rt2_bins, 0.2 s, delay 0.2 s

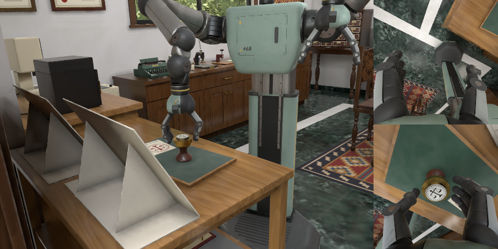R 560 -147 95, 0 -1 -100, 36 -93 1, 68, tips 0 -43 145, 23 42 147, 0 42 147, -23 42 147. L 404 270 331, 0 0 -100, 0 -100 0, 126, tips 0 76 145, 23 -74 147, 0 -74 147, -23 -74 147. Base. Camera 1417 333 447, -84 -45 -30, -46 89 -6

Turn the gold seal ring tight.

0 128 128 127 128 128 128 139 128 133 128 128 122 128 128 123 128 128 122 128 128 128 128 128 128 128 0 128 128 128 128 128 128 128 128 128 128 128 128 128 128 128
